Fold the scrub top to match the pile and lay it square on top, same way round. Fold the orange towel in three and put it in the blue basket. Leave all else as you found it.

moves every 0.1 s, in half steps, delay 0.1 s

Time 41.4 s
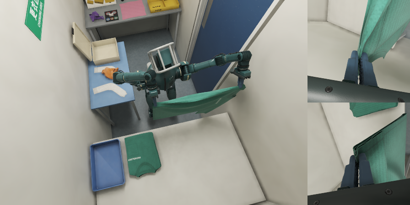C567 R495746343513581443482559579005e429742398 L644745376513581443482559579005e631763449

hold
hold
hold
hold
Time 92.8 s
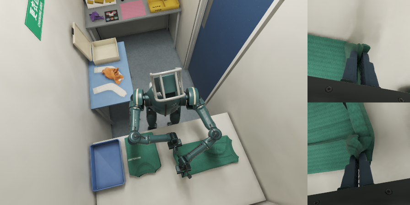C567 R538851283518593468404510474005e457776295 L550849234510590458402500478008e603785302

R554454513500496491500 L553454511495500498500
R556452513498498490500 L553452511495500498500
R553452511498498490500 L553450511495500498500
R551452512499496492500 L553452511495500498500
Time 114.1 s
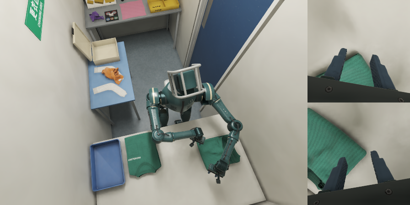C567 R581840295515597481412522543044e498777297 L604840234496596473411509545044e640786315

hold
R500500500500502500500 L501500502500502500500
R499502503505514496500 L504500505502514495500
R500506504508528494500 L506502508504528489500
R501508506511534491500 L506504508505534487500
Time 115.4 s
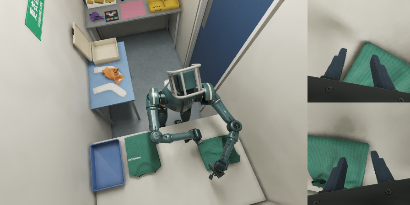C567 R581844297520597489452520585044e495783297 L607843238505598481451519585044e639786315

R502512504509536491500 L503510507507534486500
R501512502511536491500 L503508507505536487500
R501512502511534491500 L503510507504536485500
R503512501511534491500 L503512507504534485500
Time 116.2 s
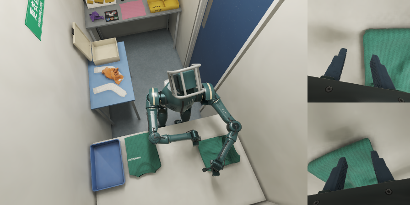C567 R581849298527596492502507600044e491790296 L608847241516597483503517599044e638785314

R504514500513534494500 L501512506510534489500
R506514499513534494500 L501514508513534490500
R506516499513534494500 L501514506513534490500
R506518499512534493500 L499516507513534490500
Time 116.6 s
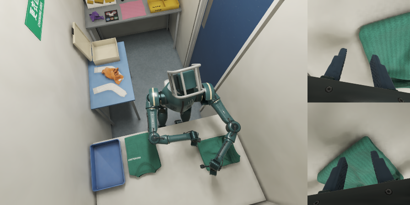C567 R582852298530595494527498596044e491793297 L608849242520597486529508595044e636786313

R506518499512534493500 L499518507513534490500e485500491
R509518500513534494500 L499520507513534490500
R511518500513536494500 L500518504513534490500
R513520501513536494500 L498520505513534490500
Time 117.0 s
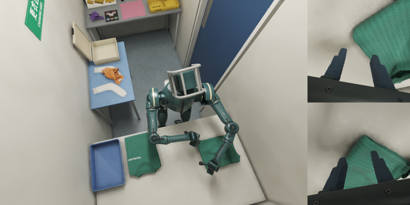C567 R584856298533594495550488586044e491798297 L608853244525596490551496586044e633787312

R513520499513534494500 L498522505513534490500
R513520499513534494500 L498522505513536490500
R514520498510534493500 L498524505513536490500
R515522500510534493500 L498526505513534490500
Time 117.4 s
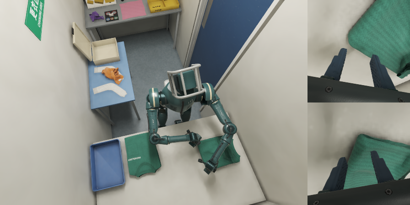C567 R586860298535594495569478569044e492803298 L608857245530595492570484569044e631789311

R514524498513534494500e507518506 L498526505513534490500
R514524498513534494500 L495524504513534490500
R516524497512534493500 L495526504512534488500
R516524497512534493500 L495528504513534490500
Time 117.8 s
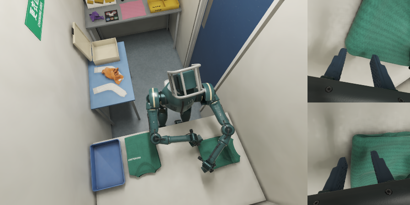C567 R590865297538592494582470548044e494807299 L607863246535593493583472548044e627791310

R515522495511532495500 L496526502513532490500
R510514498507522497500 L498516501508520494500
hold
R500500500
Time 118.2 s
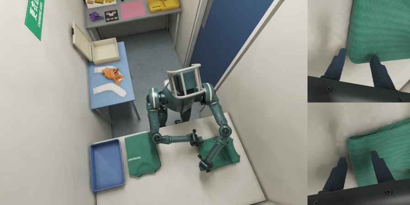C567 R593869297540591493589463527044e495812301 L607868246540591493589463527044e624794309

hold
R500502500
R500510500 L500510500
R503520501 L500520500e493504499
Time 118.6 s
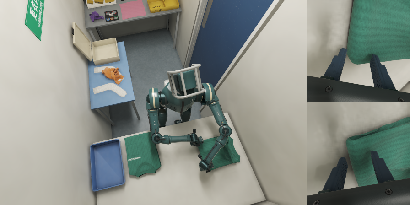C567 R593869297540591492589463526044e495812301 L607868246540591493589463527044e624794309

R504526500 L501526502
R504526500 L502524499
R503526503 L503524501
R503524503 L503522501
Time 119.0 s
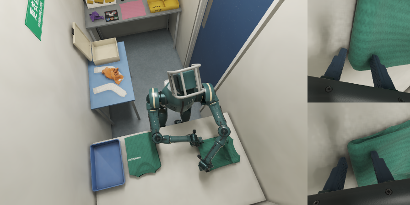C567 R593874297540591493589463527044e496814302 L607873246540591493589463527044e623795309

R503516501 L503516501
hold
L500500500
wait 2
R502502499 L503502501
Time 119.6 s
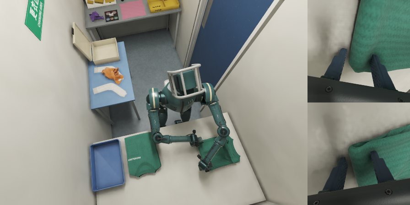C567 R594877297540591492589463527044e497816303 L607875246540591493589463527044e622797309

R506502499 L507502501
R509502500 L509502500
R510502502 L507502501
R507502501 L507502501
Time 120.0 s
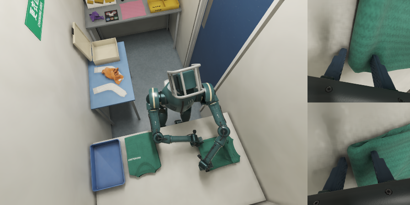C567 R594877297540591492589463526044e498816303 L608875246540592493589463527044e623797309

hold
hold
R503502501500500500495 L502502499499500498495
hold
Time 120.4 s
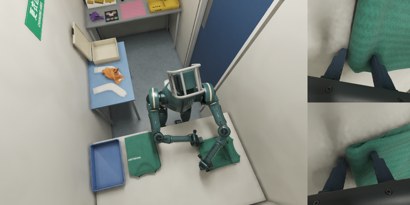C567 R595877297540591492589464526044e499816303 L608875247540592493589463527043e624797309

R503504501 L500504500
hold
R499502498499500498493 L500502500500500500493
R497504499 L500504500
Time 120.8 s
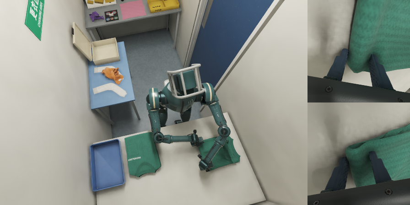C567 R595877297540591492589464527035e499816303 L609876247540591493589463527034e624797309

R498502501502500499496 L497502499500500500496
R498502501
R497502499500500500494 L497502499500500500494
L497504499
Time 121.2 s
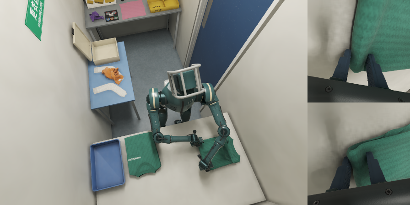C567 R595878297540591493589463526024e498816303 L608876247540591493589463527024e623798309

R497504499500500500495 L496504500500502500495
R496504500 L495504498
R495504498500500500494 L495504498500500500494
R495504498 L495504498
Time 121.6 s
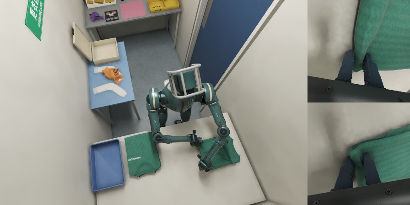C567 R594878297541591493589463526015e497816303 L608876246541591492589463526015e622798309

R492506497501500502493 L496504500501500502493
R493506499501500502493 L496506500501500502493
R492510497499500503495 L496508500501500502495
R495510498499500503495 L496508500501500502495
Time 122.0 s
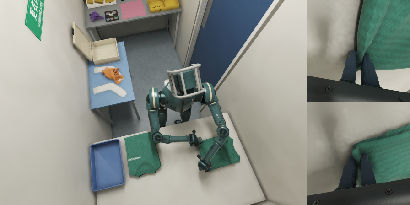C567 R594877297541591493589462527008e496816303 L607876246541591493589463527009e622798309

hold
hold
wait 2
R504480500501502506500 L498480501500502504500
R514452502499506512500 L500452500498506510500
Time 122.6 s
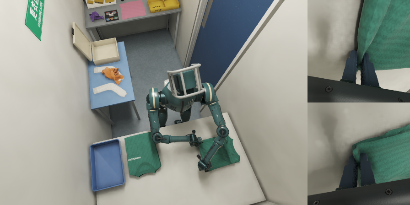C567 R593877297541591492589462527008e496816303 L607876246540591493589463526009e621798309

R520430506499506512500 L504432498497506512500
R518426507497506512500 L504426500499504512500
R511426504499504512500 L503426501499504512500e535456509
R508426503499502512500 L503426501499502512500e536452512
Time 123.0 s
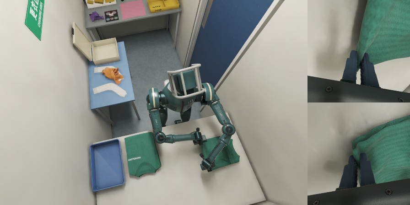C567 R597864298533594489593471523008e503809301 L607862246533594490593470523008e629791311

R506424504497500512500 L506426504497502512500
R507424506497500512500 L506424504497502512500
R504424505497502512500 L509426505499502512500
R503426503498502514500 L506426504499500512500
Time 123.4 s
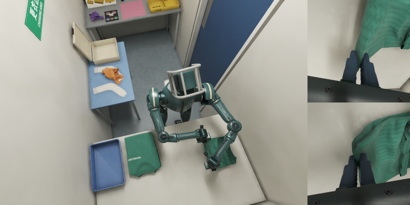C567 R598848299525596487595479523008e509799300 L608847247524596487595479522008e637782314

R502424504498502514500 L506426504497500512500
R500424504499502512500 L503424503498502514500
R497424503497502512500 L499424503498502514500e518466516
R495424502498500514500 L496424502499502512500
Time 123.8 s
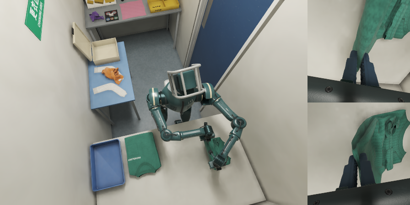C567 R598832300516598485597488522008e514789301 L609831248515598486597488522008e643776318

R495422504498500514500 L495422502499500512500
R493422505497502512500e522432514 L492422501497500512500
R492420506497502512500e517416519 L489420500497502512500
R489420505498502514500e509408525 L490420502497502512500
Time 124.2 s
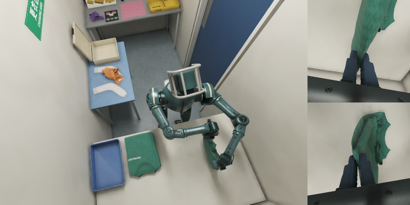C567 R597816300506598483598497521008e519777303 L607815249506598484598497521008e645770320

R489420505499500513500e511410530 L488420503497500512500
R489422505499500512500e509414535 L490422502497500512500
R486426504497502512500e506420539 L490426502498502514500
R486428502497500512500e510428542 L490430502497502512500
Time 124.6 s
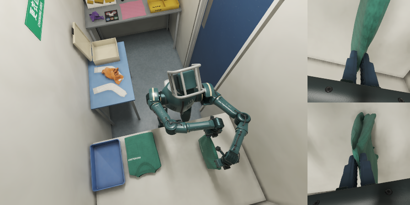C567 R595800301497598482598506520008e521758309 L605798250498598482598506520008e645764322

R484434503497496512500e505440537 L492434506497496512500
R478440501498488514500e498448536 L494438507497488512500
R465444496497478512500e482452523 L500444509497478512500
R453446492499472512500e463452516 L501448513499470512500
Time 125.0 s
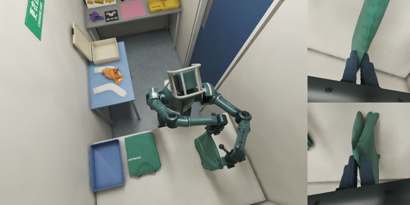C567 R591786301490597479595516526008e522745317 L604785251490597479596516525008e644760323

R439450490499468512500e448454510 L504452514499466512500
R436456489499468512500e444456512 L504456514498468510500
R457474493499480507500e462470508 L505474511499480507500
R484490498500492504500
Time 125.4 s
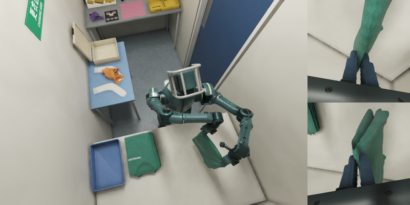C567 R579777299488596475586523545008e513735320 L604775254487596475586523545008e645756326

L502500499
hold
hold
hold
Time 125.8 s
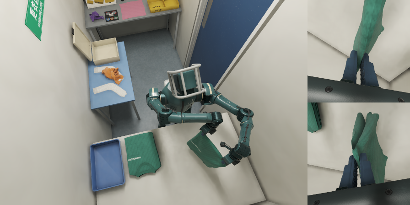C567 R578776299487596475585524546008e511734320 L605775254487596475586524546008e646755326

R500500500
hold
hold
hold
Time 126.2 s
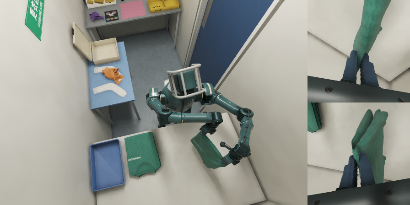C567 R578776299487596475585524546008e511734320 L605775254487596475586523546008e646755326

hold
hold
hold
hold
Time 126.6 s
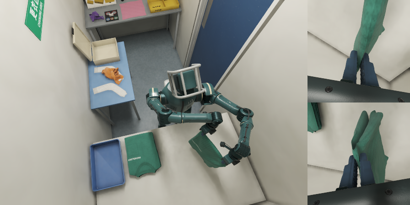C567 R578776299487596475585524546008e511734320 L605775254487596475586523546008e646755326

hold
hold
hold
hold
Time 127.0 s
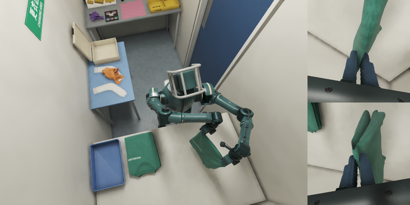C567 R578776299487596475585524546008e511734320 L605775254487596475586523546008e646755326

hold
hold
hold
hold
